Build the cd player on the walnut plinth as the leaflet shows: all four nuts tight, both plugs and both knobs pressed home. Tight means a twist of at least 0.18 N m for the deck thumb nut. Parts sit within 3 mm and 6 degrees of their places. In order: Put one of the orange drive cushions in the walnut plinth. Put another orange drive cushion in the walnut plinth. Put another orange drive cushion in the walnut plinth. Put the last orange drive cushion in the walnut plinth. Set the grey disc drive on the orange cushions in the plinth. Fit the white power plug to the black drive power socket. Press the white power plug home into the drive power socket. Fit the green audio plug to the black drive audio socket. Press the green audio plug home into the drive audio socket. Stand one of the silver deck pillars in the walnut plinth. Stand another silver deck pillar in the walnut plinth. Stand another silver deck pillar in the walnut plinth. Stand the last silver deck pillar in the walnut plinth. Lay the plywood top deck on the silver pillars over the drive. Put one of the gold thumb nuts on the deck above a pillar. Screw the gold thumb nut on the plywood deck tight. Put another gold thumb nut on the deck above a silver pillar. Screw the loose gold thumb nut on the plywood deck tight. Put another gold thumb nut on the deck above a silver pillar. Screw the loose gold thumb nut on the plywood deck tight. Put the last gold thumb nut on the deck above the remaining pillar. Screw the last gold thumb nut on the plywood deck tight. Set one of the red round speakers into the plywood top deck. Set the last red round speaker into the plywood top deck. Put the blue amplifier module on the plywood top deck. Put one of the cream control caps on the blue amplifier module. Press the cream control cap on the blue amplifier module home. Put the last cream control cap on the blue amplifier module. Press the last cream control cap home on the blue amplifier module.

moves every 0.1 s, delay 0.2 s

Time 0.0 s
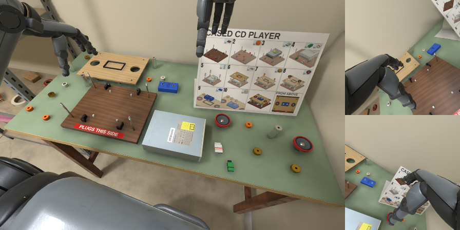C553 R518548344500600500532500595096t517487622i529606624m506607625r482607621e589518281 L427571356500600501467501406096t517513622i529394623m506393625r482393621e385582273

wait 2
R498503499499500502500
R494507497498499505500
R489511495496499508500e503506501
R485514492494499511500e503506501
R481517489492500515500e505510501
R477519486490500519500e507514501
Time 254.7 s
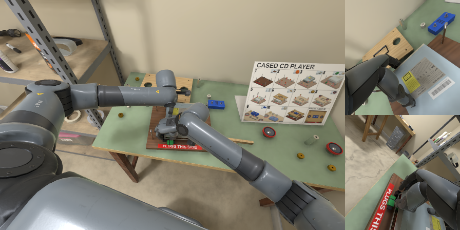C553 R492654336497599511401496515028t519525623i525569625m506569624r487540567e577607264 L498651374496596472487472405094t517508622i528401625m506393625r487460567e420577319

Rt492500500i500499500m500499500 Li499509502
Rt497504500i500495500m500495500
R501499505t499504500
Rt499505500i500495500m500501500
R501500505t498505500i499495500m500501500
Rt497506500i500495500
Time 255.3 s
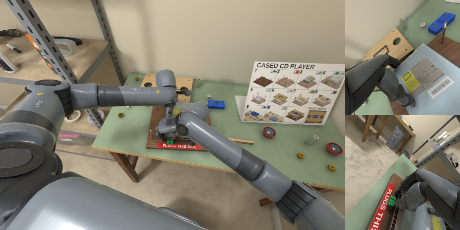C553 R492653336497599511401496515024t519525624i525565625m506568625r487540567e577607264 L498651374496596472487472405095t517508622i529399625m506393625r487460567e420577319

R501500504t496506500i499494500 Lt501500500
Rt496508499i499494499m500499499
Rt496509498i499493499
Rt495509498i499494499
L499503497
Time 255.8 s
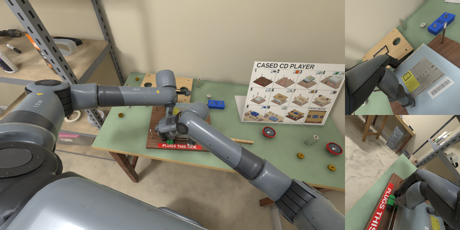C553 R492653337497599511401496515020t521528625i525559625m506570625r487540567e577607265 L498651374496596473487472405095t517508622i529399625m506393625r487460567e419577319

Rt495508499i500496500m500499500
Rt495508499 Lt502500500
Rt495508499
R500501503t495509499
Rt495510498
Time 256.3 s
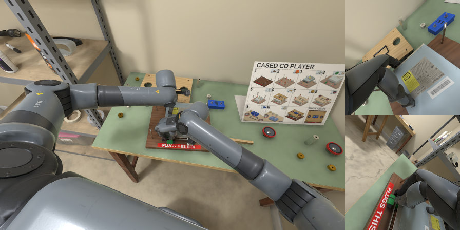C553 R492653337498599511401496515015t522531625i524553625m506571625r487540567e577607264 L498651374496596473487472405095t517508622i529399625m506393625r487460567e419577319

R500501502t495511498
R500501500t495508497i500498499m500496498
R500501499t496511496i500496499m500494498r500500498
R501500498t497513495i500495498m500492497r500500497 L501503496
Rm500493498
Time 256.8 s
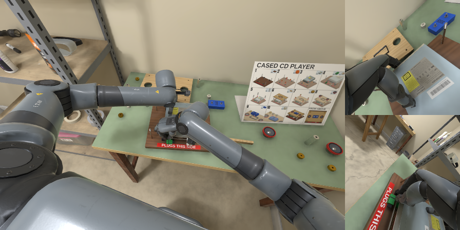C553 R492653337497599511401496515009t521536625i524551624m506572625r487540567e577607264 L498651374496596473486472405096t517509622i529399625m506393625r487460567e419577319

R501500500r500500497 L501503497
Rr500500497
hold
Rr500500497
hold
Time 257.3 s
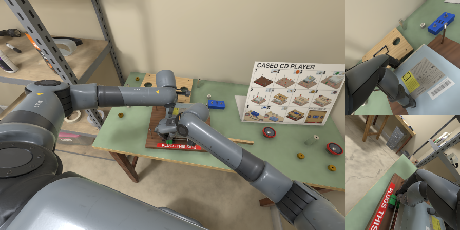C553 R492653336497599512401496515005t520539623i524551624m506570624r487540562e577607263 L498652374496596473486472405096t518510622i528400625m506393625r487460567e420577319

Rr500500497
Rr500501497 Lt500498500
hold
R501499500
R500499499r500501499
Rr500502499
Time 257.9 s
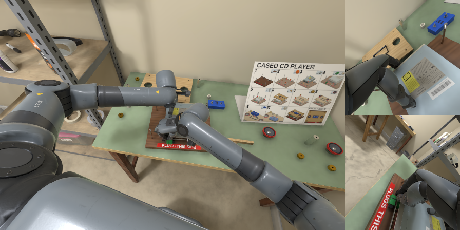C553 R492653336497599512401496515005t520539623i524551624m506570624r487541557e577607263 L498652374496596473486472405096t518510622i528400625m506393625r487460567e419577319

Lt500498501
R501500500
hold
hold
L499503497
Lt500498500
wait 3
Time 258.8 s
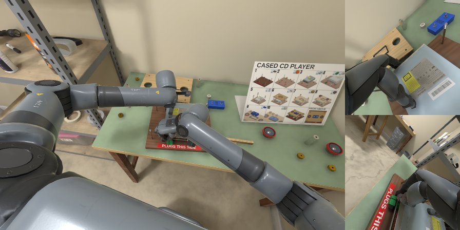C553 R491653335497599512401496515004t519540623i524551624m506569624r486543556e577607263 L498652374496596473487472405096t518510622i528401625m506393625r487460567e419577319

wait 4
Lt499498501
hold
L500502498
Rt499507498i500496499r500499501 L500501499t499497500i499507501
R501499502t498499499i500504500m500498499r500498504 L500499500
Rt498489500i501515501m500499500r500496507 L500494500
R501500502t497485500i501514499m500500501r500499506 L500488500
Rt497484501i501514500r500499506 L500482500t500502501e497489503
R502498501t496486501r500500505 L501477499t500504500
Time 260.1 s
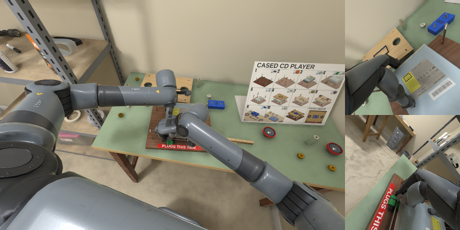C553 R491653335497599511401496515007t520538623i524555625m506569624r487541560e577607263 L498651374496596472487472405094t517508622i528402625m506393625r487460567e419576319

R502493499t496490500 L501474499t500504500
R501483495t496492500m500500499 L501474499i499506502
R500474494t496496500 L500477500i501494500
R500467496t499501500 L500482500i501488498
R500467498t501505500 L499488500i501488497
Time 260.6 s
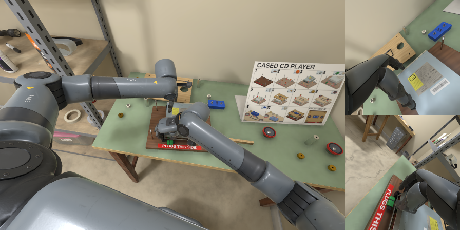C553 R492650335497599512401496515032t516520623i526569625m506569625r487540567e578607263 L498639374496596473486472405095t516513622i528408627m506393625r487460567e417571320

R500473499
R500482500t502504500 Li500496499
R500491500
R499498500
hold
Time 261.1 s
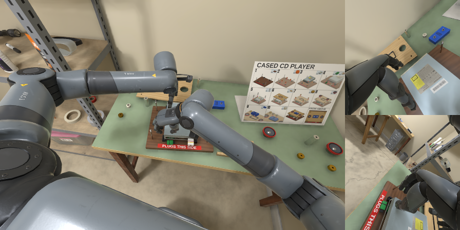C553 R492635333497599512401496515029t516523623i526569625m506569624r487540567e580604266 L498634374496596472486472405096t516513622i529395624m506393625r487460567e416568320

hold
Ri500502500
Rt500493501i501510502m500492495
Rt500480502i502522502m500482481
Rt500469500i503530500m500476463
R501500499t500470497i503526497m500483460
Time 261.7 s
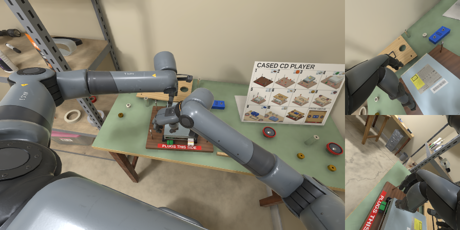C553 R491634333497599512401496515030t517523624i526572625m506567623r487540567e580603266 L498634374496596472486472405096t516513622i529395624m506393625r487460567e416569320

Rt500480496m500492473
Rm500500487
R500500500m500500494
hold
hold
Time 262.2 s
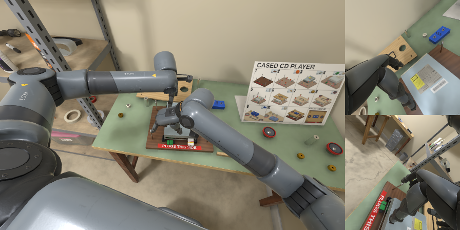C553 R492634333497599512401496515067t517488622i529601625m506543579r487540567e581604266 L498634374496596472486472405096t516513622i529395624m506393625r487460567e416569320

hold
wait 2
R501503497504500500500t500512502i500497500
R502506495508500500500t500517502i499492500
R503507493510499500500t500517502i499491500
R504507493510499500500t500513500i499493498
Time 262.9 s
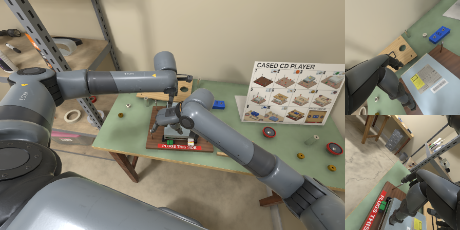C553 R492635333497599514401495515066t517489622i528600625m506544575r487540567e581604265 L498634374496596472486472405096t516513622i529395624m506393625r487460567e416569320

R504508493510499500500t500512500i499494499
R503508494510499500500t500506500i499490500
R503508494510499500500t500506500i499488500
R503508494510499500500i499490500
R503507493510499500500t500502500i500496500
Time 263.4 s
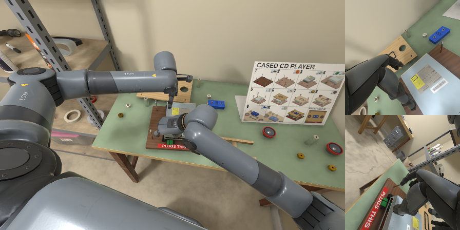C553 R494639330497595532401493512037t517511624i527586625m506544575r487540567e585608256 L498634374496596472486472405096t516513622i529395624m506393625r487460567e416569320

R503507493510500500500i500498500
R503508493510500500500t500502500
R503509494510499500500i500495500e500508477
R504513495511499500500t501514498i499485497m500500498r500500498e500508476
R503516496511499500500t500503500i500497500m500500499r500500499e499508477
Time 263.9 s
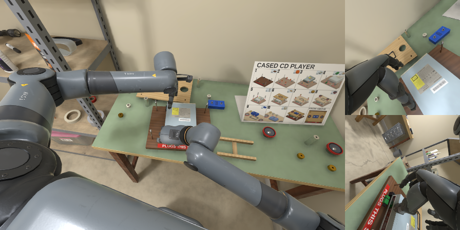C553 R495643327496587549401490510030t517514624i526577625m506544575r487540567e588612246 L498634374496596472486472405096t516513622i529395624m506393625r487460567e416569320

R502516499507499499500t500499500i501505500m500500501r500501500e498506486
R501514503503500499500m500500501r500500501e497503495
R500512505501500500500
R500511505 L500500501
R499506503
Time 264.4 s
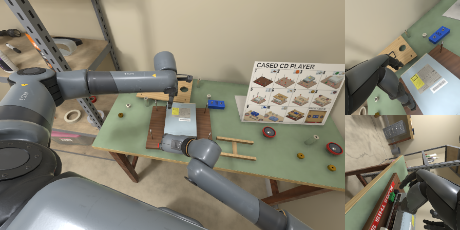C553 R497650327496579561401490507025t517518624i526575625m506544575r487540566e587615237 L498634374496596472486472405096t516513622i529395624m506393625r487460567e416569320

hold
R500500500
hold
hold
R501507505
R501513510
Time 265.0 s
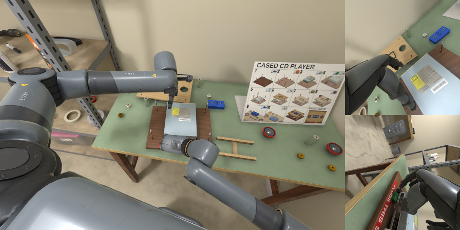C553 R497653329496579562401489507027t517516624i526577625m506544575r487540567e587615238 L498634374496596472486472405096t516513622i529395624m506393625r487460567e416569320

R500513509
R500510505
R500506502
hold
hold
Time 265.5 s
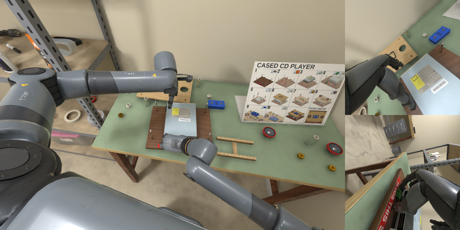C553 R497658332496579561401490507027t517516624i526577625m506544575r487540567e585615240 L498634374496596472486472405096t516513622i529395624m506393625r487460567e416569320

hold
Rt500504500i500498500
R500500501t500506500i499496500
hold
Rt500505500i499495500
Rt500504500i499496500
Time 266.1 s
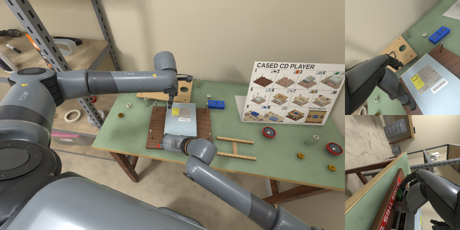C553 R497658332496579562401489507024t517519623i526576625m506544575r487540567e585615240 L498634374496596472486472405096t516513622i529395624m506393625r487460567e416569320

Ri499496500
Rt500504500i499495500
Rt501501500i500498500
Rt501505499i500494499m500500498r500500498
Rt501509498i499491498m500500497r500500497
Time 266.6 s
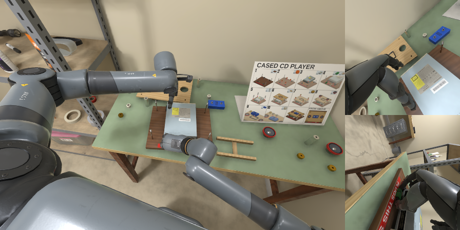C553 R497658332496579562401489507017t516524624i526571625m506544575r487540567e585615240 L498634374496596472486472405096t516513622i529395624m506393625r487460567e416569320

Ri499490498
Rt501510498i499489498m500500497r500500497
Ri499492498m500500497
Rt502503500i500496499m500500499r500500499
Rt502496501i500503500m500500503r500500502
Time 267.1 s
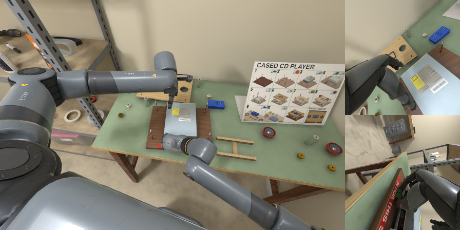C553 R497658332496579562401489507011t515528623i525567625m506544571r487540563e585615240 L498634374496596473486472405096t516513622i529395624m506393625r487460567e416569321

Rt502490501i501508501m500500505r500500504
Rt502490501i501508501
Rt502490500
Rt500496500i500505500
Rt500499500 L499500500
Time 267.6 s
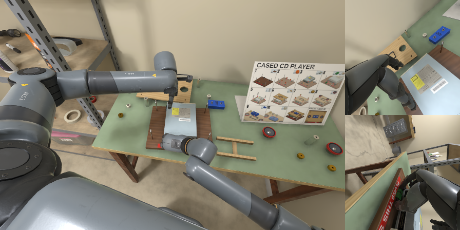C553 R497658332496579562401490507022t517519624i526572625m506544575r487540566e585615240 L498634374496596472486472405096t516513622i529395624m506393625r487460567e416569320

hold
Rt500501500i500502500
hold
Rt500502500
hold
R500501500500501502500
R500501500500503504500
R501501500500502504500i500499500 L501500500
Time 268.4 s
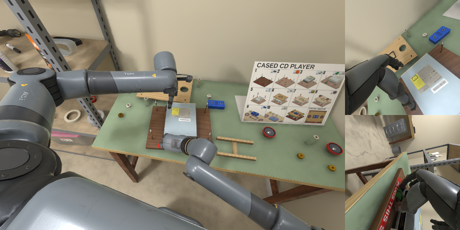C553 R497658332496579562401489507026t517518624i526576625m506544575r487540566e585615240 L498634374496596472486472405096t516513622i529395624m506393625r487460567e416569320

hold
Rt502500500
Ri500499500 L500500500
Rt503500500
hold
Rt502503500i500497500
Rt502505500i500495500
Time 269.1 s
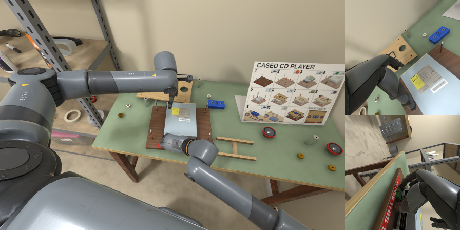C553 R497658332494578562402485509025t516518624i526575625m506544575r487540566e585616238 L498634374496596473486472405096t516513622i529395624m506393625r487460567e417569320

Rt501505500
Rt501505500i499495500
Rt501505500i499495500
Ri499495500
Rt502503499i500497499
Rt502507499i500494498m500500497r500500498
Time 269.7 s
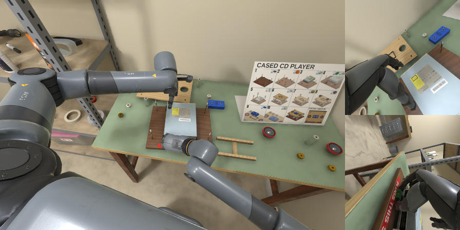C553 R497658332494578562402485509018t515522624i526569625m506544575r487540566e585616238 L498634374496596472486472405096t516513622i529395624m506393625r487460567e416569320

Rr500500497
R500501500t502508499i499493499m500500497
Rm500500497r500500497
Rm500500497r500500497
Rm500500497
Rm500500497r500500497
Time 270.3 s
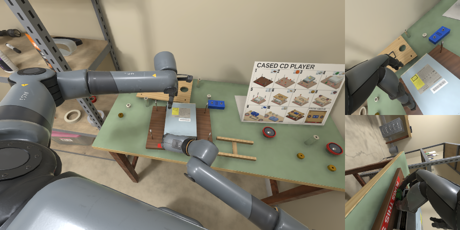C553 R497658332494578562402485509017t515522623i525568625m506544571r487540563e585616238 L498634374496596472486472405096t516513622i529395624m506393625r487460567e416569320

hold
Rt502507499m500500497r500501498
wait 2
R500498499m500501499r500501499
R500494498
R500492497t502507499i499493498
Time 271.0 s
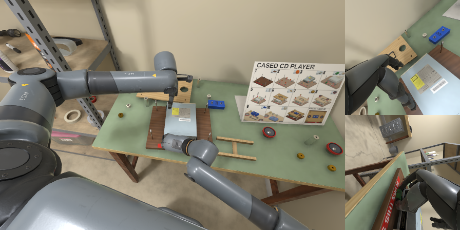C553 R497658332494578562402485509017t515522623i525568625m506544566r487541559e585616238 L498634374496596472486472405096t516513622i529395624m506393625r487460567e416569320

R500491497
R500494498t501501500i500499500m500500501r500500501
R500497499m500499502r500500502
Rt500498501i500503501m500499510r500498509
Rt500502501i500498501
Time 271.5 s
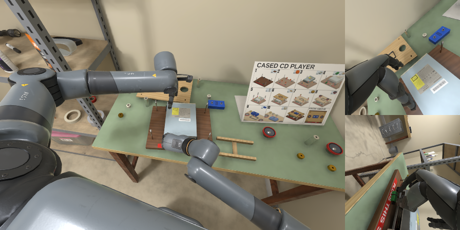C553 R497655331494579562402485509007t517529623i525562624m506545566r487542558e586616238 L498634374496596472486472405096t516513622i529395624m506393625r487460567e416569320

hold
Rt500504500
Rt500505500i500495500
Rt500505500i500495500
Ri500495500
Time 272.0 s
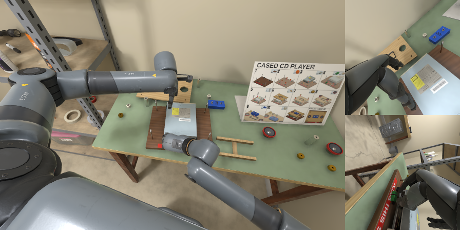C553 R497655331494579562402485509004t517531624i525560625m506544575r487540567e586616237 L498634374496596472486472405096t516513622i529395624m506393625r487460567e416569320

Rt499504500i499494500
Rt499504500i499494500
R500499500499503500500t499499500i500503500
R499499501497508500500t500498500
R499499501496512500500
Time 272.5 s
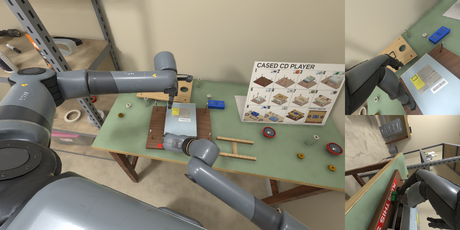C553 R497655331494579562402485510000t516537624i524552625m506544575r487540567e586616237 L498634374496596472486472405096t516513622i529395624m506393625r487460567e416569320

R500499501495513500500
R500498502495514500500
R500498502495514500500
R500499502496514500500
R500501502496512500500
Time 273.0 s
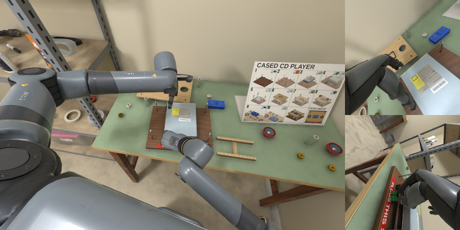C553 R497654332507584554407486533000t517535624i524558625m506544575r487540567e575621232 L498634374496596472486472405096t516513622i529395624m506393625r487460567e417569320

R500502501497509500500e488503499
R500504501499505500500e500500503
R500504500e505498504
R501502500
hold
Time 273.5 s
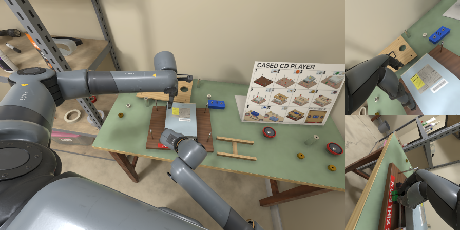C553 R498656332515587548413488548000t517535624i524558625m506544575r487540567e567623230 L498634374496596472486472405096t516513622i529395624m506393625r487460567e417569320

hold
hold
R500501500
R500502500500499500500
R500501499499495500500
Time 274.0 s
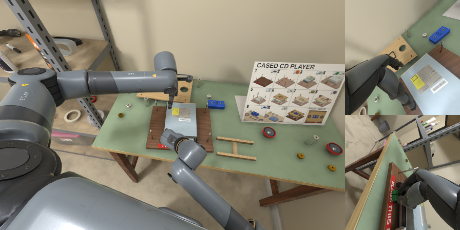C553 R498656332515586548413488548000t517535624i524558625m506544575r487540567e568623230 L498634374496596472486472405096t516513622i529395624m506393625r487460567e417569320

R501501498499491500500
R501501498500486500500
R501501498500483500500i500500499
R502501498500482500500
R502501498499481500500
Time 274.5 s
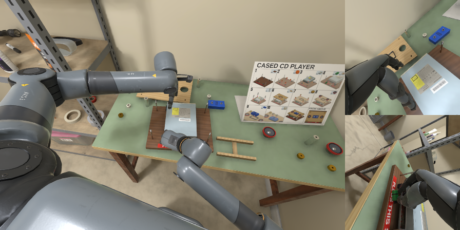C553 R497656332507586550406488533000t517535624i524558625m506544575r487540567e575621234 L498634374496596472486472405096t516513622i529395624m506393625r487460567e417569320

R502501498499481500500
R501501498499481500500
R501501498499480501500i500501501
R502501499499480501500
R502500499500480500500
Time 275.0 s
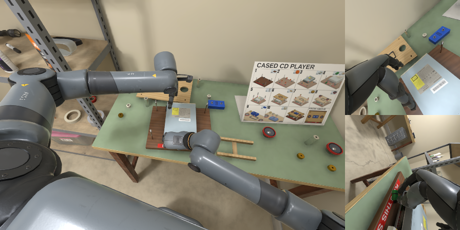C553 R497656330490586549401489499000t517535624i524557624m506544575r487540567e591609248 L498634374496596473486472405096t516513622i529395624m506393625r487460567e416569320

R502501499500481500500e508473527
R502501500499481500500
R502501499499482500500
R501501500499484500500
R501501500499486500500
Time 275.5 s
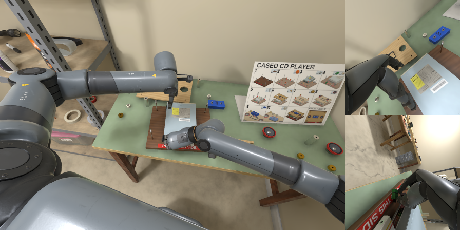C553 R498656329473586543408489464000t517535624i524558625m506544575r487540567e598594263 L498634374496596473486472405096t516513622i529395624m506393625r487460567e417569320

R500500500499491500500
hold
hold
R499497499500505500500t500497500i500503500
R499495499500510500500t500492500i501510500
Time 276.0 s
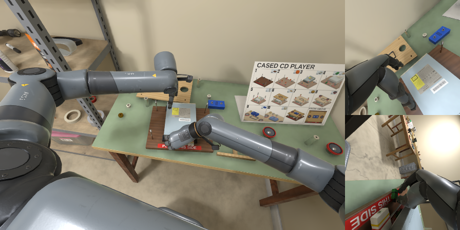C553 R498656329466587537415488449000t517535624i524558625m506544575r487540567e595591268 L498634374496596472486472405096t516513622i529395624m506393625r487460567e417569320

R500495499499514499500t500488500i501512500
R499497499499518500500i501509500
R498499499499519500500
R498499499499519500500
R497499498499519500500
